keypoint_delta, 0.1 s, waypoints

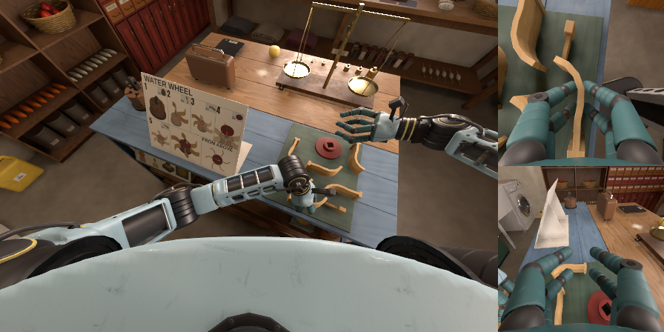R 296 404 361, -80 38 46, 50 0 87, 23, tips 19 -19 131, 19 20 131, -19 20 131, -19 -20 131. L 208 580 155, 44 89 -13, -29 1 -96, 3, tips 19 8 131, 19 -11 131, -19 -11 131, -19 8 130. Base. Camera 633, 0 89 46, 100 0 0

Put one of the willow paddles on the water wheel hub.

R520502495502497506498497498t500500500i500500500m500500500r500500500 L500479500501501504499501495t500476486i500535477m500535477r500469479
